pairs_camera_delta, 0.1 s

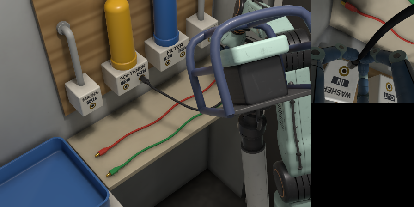R 239 -185 1677, -19 42 89, -79 46 -39, 4, tips 0 -15 132, 1 3 132, -8 7 131. Camera 1276, -6 -69 -72

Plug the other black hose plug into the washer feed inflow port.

position x=-5 y=-5 z=+4 rotation rx=+2.5 ry=+0.2 rz=+3.3 grip=-4 thumb thumb_x=+0 thumb_y=+13 thumb_z=-9 index index_x=-17 index_y=-11 index_z=-17 middle middle_x=+13 middle_y=-10 middle_z=-12
